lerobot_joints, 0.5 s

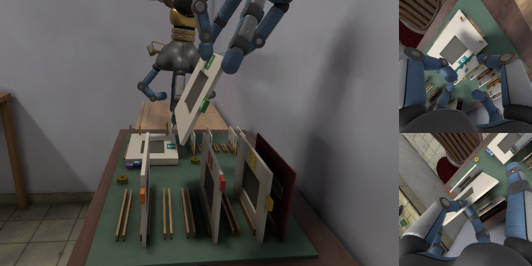R joints 30 98 -99 76 117 -101 45, 695 -171 1182, -42 0 -91, 91 0 -42, 0, tips 0 -10 177, 121 0 176, 0 9 178, -116 0 177. L joints 36 84 -102 100 86 -82 -25, 650 119 1008, -9 0 -100, 0 100 0, 85, tips 0 52 180, 34 0 132, 0 -53 180, -34 0 132. Torso joints 454. Base. Camera 613 -627 1217, 13 93 -34, 99 -12 5
{"right_j1.pos": 30.1, "right_j2.pos": 97.7, "right_j3.pos": -99.1, "right_j4.pos": 75.7, "right_j5.pos": 117.0, "right_j6.pos": -101.0, "right_j7.pos": 45.0, "right_grip.pos": 0, "right_thumb_x.pos": 0.0, "right_thumb_y.pos": -9.7, "right_thumb_z.pos": 177.3, "right_index_x.pos": 120.5, "right_index_y.pos": 0.0, "right_index_z.pos": 175.7, "right_middle_x.pos": -0.1, "right_middle_y.pos": 9.3, "right_middle_z.pos": 177.8, "right_ring_x.pos": -115.9, "right_ring_y.pos": 0.2, "right_ring_z.pos": 176.7, "left_j1.pos": 36.2, "left_j2.pos": 83.6, "left_j3.pos": -101.8, "left_j4.pos": 100.1, "left_j5.pos": 86.0, "left_j6.pos": -81.6, "left_j7.pos": -25.4, "left_grip.pos": 44, "left_thumb_x.pos": 0.0, "left_thumb_y.pos": 51.5, "left_thumb_z.pos": 180.0, "left_index_x.pos": 34.3, "left_index_y.pos": -0.2, "left_index_z.pos": 132.5, "left_middle_x.pos": -0.5, "left_middle_y.pos": -53.5, "left_middle_z.pos": 180.3, "left_ring_x.pos": -34.5, "left_ring_y.pos": -0.1, "left_ring_z.pos": 132.3, "t1.pos": 454.2, "forward.pos": 0.0, "left.pos": 0.0, "turn_left.pos": 0.0}

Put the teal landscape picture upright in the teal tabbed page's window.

{"right_j1.pos": 30.1, "right_j2.pos": 97.7, "right_j3.pos": -99.1, "right_j4.pos": 75.7, "right_j5.pos": 117.0, "right_j6.pos": -101.1, "right_j7.pos": 44.9, "right_grip.pos": 0, "right_thumb_x.pos": 0.0, "right_thumb_y.pos": 10.9, "right_thumb_z.pos": 163.4, "right_index_x.pos": 120.3, "right_index_y.pos": 0.0, "right_index_z.pos": 175.8, "right_middle_x.pos": -0.1, "right_middle_y.pos": -18.0, "right_middle_z.pos": 158.5, "right_ring_x.pos": -115.8, "right_ring_y.pos": 0.2, "right_ring_z.pos": 176.8, "left_j1.pos": 35.2, "left_j2.pos": 79.9, "left_j3.pos": -103.3, "left_j4.pos": 99.7, "left_j5.pos": 90.9, "left_j6.pos": -84.6, "left_j7.pos": -24.7, "left_grip.pos": 36, "left_thumb_x.pos": 0.0, "left_thumb_y.pos": 49.8, "left_thumb_z.pos": 179.7, "left_index_x.pos": 34.4, "left_index_y.pos": -0.3, "left_index_z.pos": 132.4, "left_middle_x.pos": -0.4, "left_middle_y.pos": -51.0, "left_middle_z.pos": 179.9, "left_ring_x.pos": -34.6, "left_ring_y.pos": -0.1, "left_ring_z.pos": 132.2, "t1.pos": 454.2, "forward.pos": 0.0, "left.pos": 0.0, "turn_left.pos": 0.0}
